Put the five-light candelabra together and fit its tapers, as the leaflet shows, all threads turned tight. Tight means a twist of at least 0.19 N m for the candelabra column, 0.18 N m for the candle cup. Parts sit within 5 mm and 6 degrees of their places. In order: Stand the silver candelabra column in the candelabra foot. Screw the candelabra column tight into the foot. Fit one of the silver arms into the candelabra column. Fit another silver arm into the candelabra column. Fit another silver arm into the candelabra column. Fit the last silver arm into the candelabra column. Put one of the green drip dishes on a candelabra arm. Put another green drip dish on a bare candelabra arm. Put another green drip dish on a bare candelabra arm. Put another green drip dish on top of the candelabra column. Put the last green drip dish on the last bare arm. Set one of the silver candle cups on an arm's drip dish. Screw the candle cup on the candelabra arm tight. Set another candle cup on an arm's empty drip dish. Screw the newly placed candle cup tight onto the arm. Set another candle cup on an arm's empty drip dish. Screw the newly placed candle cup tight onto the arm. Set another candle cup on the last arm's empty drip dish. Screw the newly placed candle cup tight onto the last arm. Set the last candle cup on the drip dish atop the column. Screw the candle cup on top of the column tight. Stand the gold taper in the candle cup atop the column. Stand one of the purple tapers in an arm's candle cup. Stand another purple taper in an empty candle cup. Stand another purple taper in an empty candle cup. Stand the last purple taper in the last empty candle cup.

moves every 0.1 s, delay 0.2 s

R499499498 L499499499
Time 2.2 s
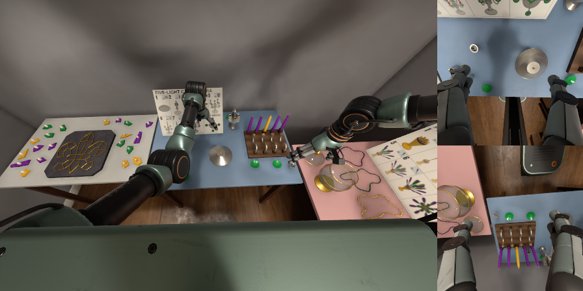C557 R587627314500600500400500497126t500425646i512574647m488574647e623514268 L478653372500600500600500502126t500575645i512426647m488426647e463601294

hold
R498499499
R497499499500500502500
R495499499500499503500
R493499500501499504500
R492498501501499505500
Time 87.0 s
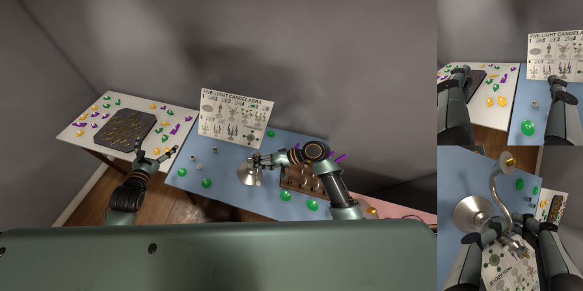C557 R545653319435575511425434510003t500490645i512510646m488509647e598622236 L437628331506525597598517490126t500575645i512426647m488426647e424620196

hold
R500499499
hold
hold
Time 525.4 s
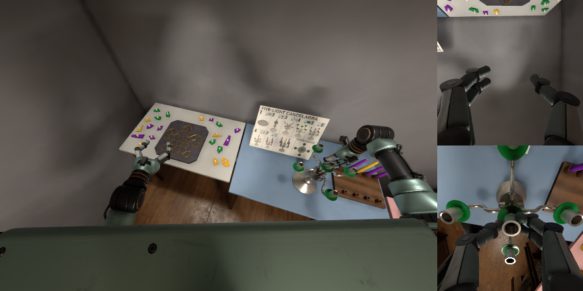C557 R637665327498600499599501485019t500482645i512516646m488519645e624598250 L437629331506525597402483510068t500543646i512459647m488458647e424620196

R501500501500557499500
R501500501500557499500
R501500500500553500500
R501500500500534500500
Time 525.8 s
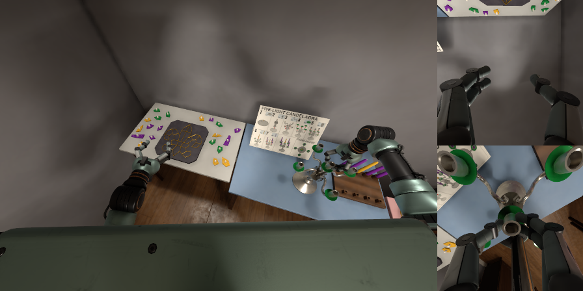C557 R638665327499600500547500412019t500482645i512517646m488520645e624598250 L437629331506525597402483510068t500543646i512459647m488458647e424620196

R501500501500514500500
R500500501
hold
Rt500513495i500491497m500486496
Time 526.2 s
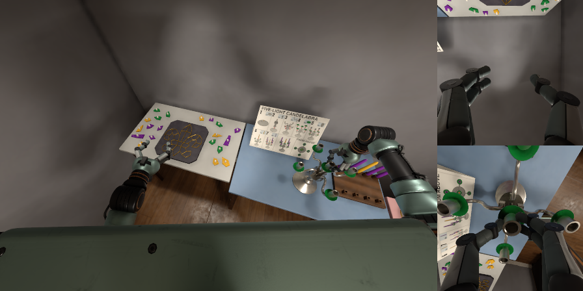C557 R638665327499600500509500400019t500483645i512517646m488520645e624598250 L437629331506525597402483510068t500543646i512459647m488458647e424620196

R499500499t500504498i500497499m500495499
R498500498t500499500i500501500m500501500
R498500498501498500500t500498500i500502500m500502500
Rt500498500i500504500m500504500
Rt500497500
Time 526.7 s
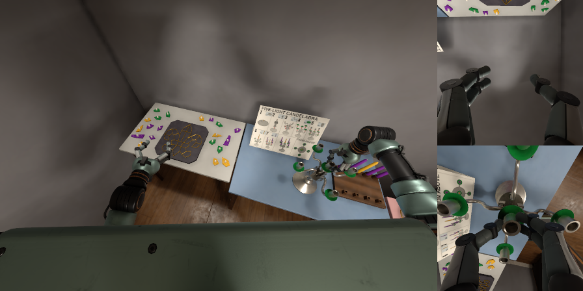C557 R638665327499600500508500400021t500481645i512517646m488520646e624598249 L437629331506525597402483510068t500543646i512459647m488458647e424620196

R498498499500495499500i500503500m500502500
R499498499500477499500m500498500
R499498499500458500500t500497500i500502500m500499500
R500499499500448500500i500502501m500500501
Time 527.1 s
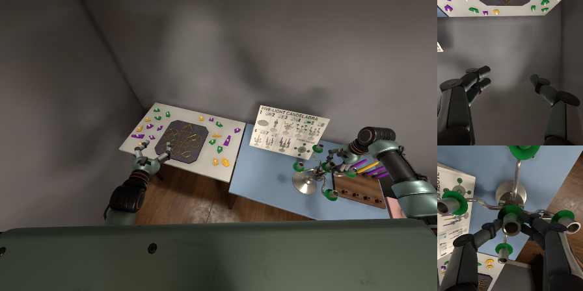C557 R638666326499600501512501401027t500478645i512521646m488524646e624597248 L437629331506525597402483510068t500543646i512459647m488458647e424620195

R499499499501447500500
R499498499501447500500m500501501
R499498499500446500500i500501500
R499498499500446500500
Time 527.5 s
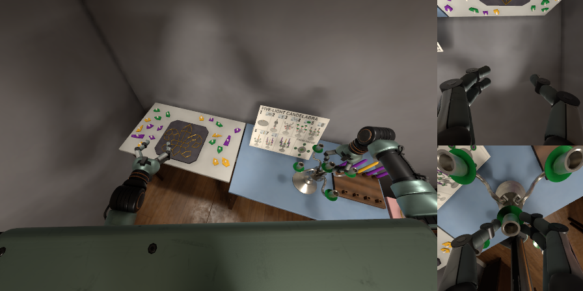C557 R638666326499600500572501430031t500475645i512524647m488524646e624597248 L437629331506525597402483510068t500543646i512459647m488458647e424620195

R499499499500446501500
R500499499500446500500
R499499499501446500500
R499499499501446500500
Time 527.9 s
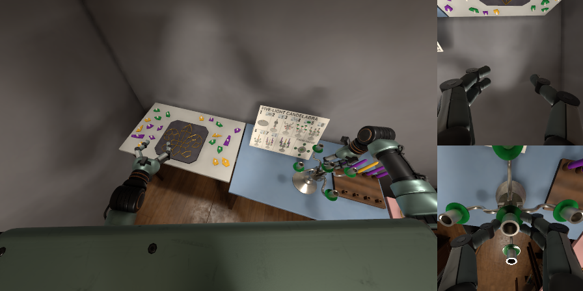C557 R638666326498600499600502501032t500475645i512524647m488524647e624598249 L437629331506525597402483510068t500543646i512459647m488458647e424620195

R499499498500446500500
R499499498500445500500
R499498499500446500500
R499498499501446500500
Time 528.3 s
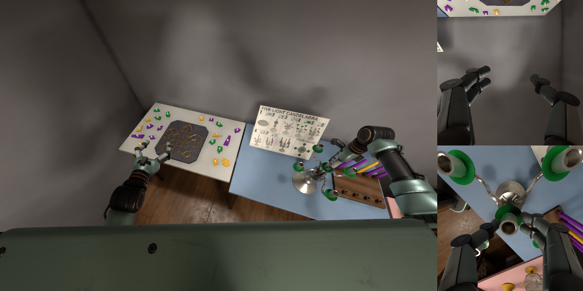C557 R638666326499600499570502571032t500475645i512524647m488524647e624598249 L437629331506525597402483510068t500543646i512459647m488458647e424620195

R499499499501446501500
R499499499500447500500
R499499499500446500500
R499499499500446500500
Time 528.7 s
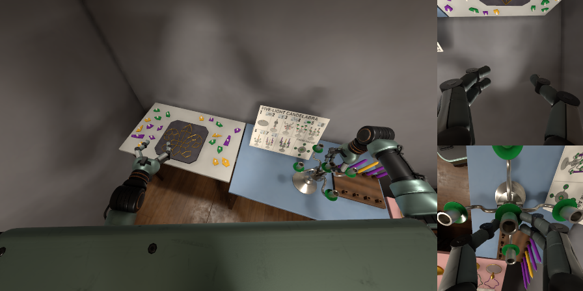C557 R638666326499600499499501600032t500475645i512524647m488524647e624598249 L437629331506525597402483510068t500543646i512459647m488458647e424620195

R499499499501447500500
R499498499501446500500
R499498498500445500500
R499498499500446500500
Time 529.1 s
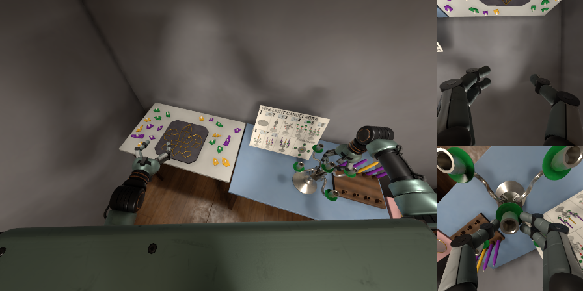C557 R638666326500600499429501571032t500475645i512524647m488524647e624598249 L437629331506525597402483510068t500543646i512459647m488458647e424620195

R499499499501446500500
R499499499501445500500
R500499499500446500500
R500498499500446500500
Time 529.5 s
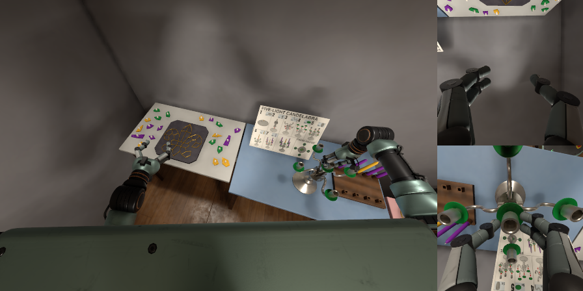C557 R638666326500600500400500500032t500475645i512524647m488524647e624598248 L437629331506525597402483510068t500543646i512459647m488458647e424620195

R499498499501447500500
R499498499501446500500
R499499499500449500500
R499499499500468500500
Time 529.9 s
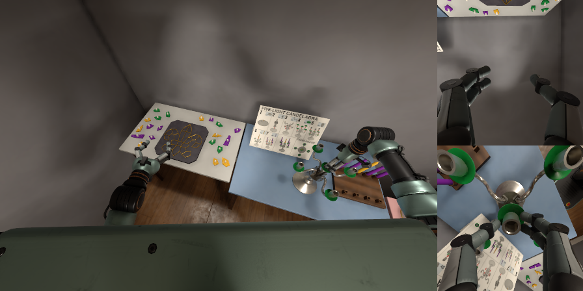C557 R638666326500600501437500423032t500475645i512524647m488524647e625597248 L437629331506525597402483510068t500543646i512459647m488458647e424620195

hold
hold
R499499499500500500500
hold
